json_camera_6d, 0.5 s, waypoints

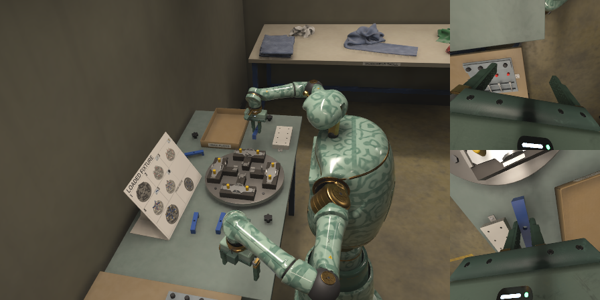R 168 -104 2063, 10 78 61, -93 -14 33, 20. L 51 386 1272, 9 79 60, 82 28 -49, 110. Base. Camera 2126, -9 -79 -61
{"right": {"position": [0.168, -0.104, 2.063], "rotation": [-0.344, 0.604, -0.718, -0.933, -0.137, 0.332], "gripper": 0.020}, "left": {"position": [0.051, 0.386, 1.272], "rotation": [0.560, -0.541, 0.627, 0.824, 0.284, -0.491], "gripper": 0.110}, "base": [0.000, 0.000, 0.000]}

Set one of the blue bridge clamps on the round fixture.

{"right": {"position": [0.117, -0.043, 1.942], "rotation": [-0.263, 0.612, -0.746, -0.960, -0.085, 0.269], "gripper": 0.000}, "left": {"position": [0.051, 0.386, 1.272], "rotation": [0.560, -0.542, 0.627, 0.824, 0.285, -0.491], "gripper": 0.110}, "base": [0.000, 0.000, 0.000]}
